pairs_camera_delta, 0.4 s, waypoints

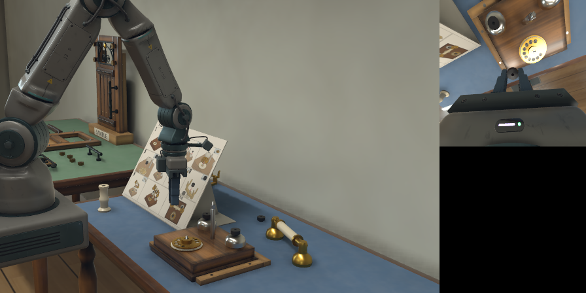R -121 138 1405, -3 98 22, 25 22 -94, 23. Base. Camera 606, 2 -97 -23

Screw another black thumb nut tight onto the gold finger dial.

position x=+35 y=+39 z=-49 rotation rx=+0.4 ry=-14.6 rz=-3.4 grip=-23 | base forward=+0 left=+0 turn_left=+0.0
